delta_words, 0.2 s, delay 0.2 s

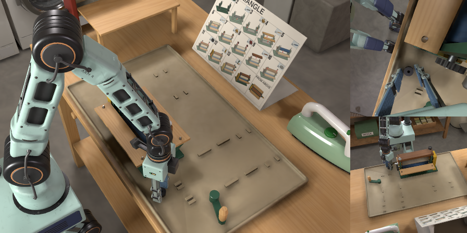R -40 1078 660, 0 100 0, 35 0 94, 41. Base. Camera 1112, 0 75 66, 100 0 0

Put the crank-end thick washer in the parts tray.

R left 1 up 39 cw 3 B500500500
